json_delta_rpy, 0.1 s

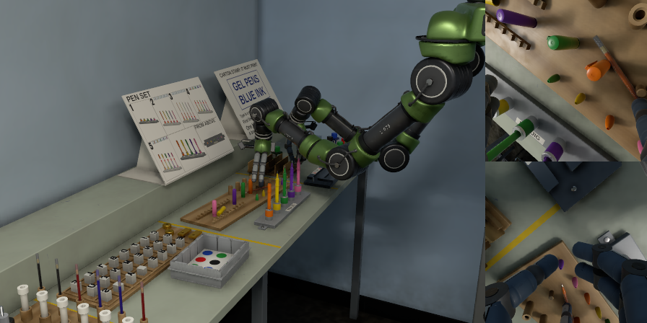R 586 -82 952, -3 2 -100, -83 55 3, 14, tips 0 -16 146, 12 15 147, -12 16 147. L 648 89 916, -10 43 -90, 30 -85 -44, 126, tips 0 75 145, 12 -74 147, -12 -74 147. Base. Camera -95 1711 1545, 42 -85 -30, -90 -44 0

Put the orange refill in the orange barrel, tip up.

{"right": {"grip": 0.12}, "left": {"position": {"x": 0.5, "y": -0.3, "z": -0.8}}}
